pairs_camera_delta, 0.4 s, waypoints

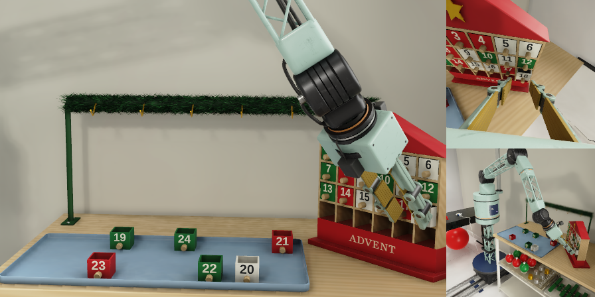R 346 119 1308, 52 67 53, 63 12 -77, 54. Base. Camera 448, 1 -99 -15

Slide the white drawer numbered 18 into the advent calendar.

position x=-21 y=+14 z=+19 rotation rx=+0.0 ry=-0.2 rz=+0.3 | base forward=+0 left=+0 turn_left=+0.0
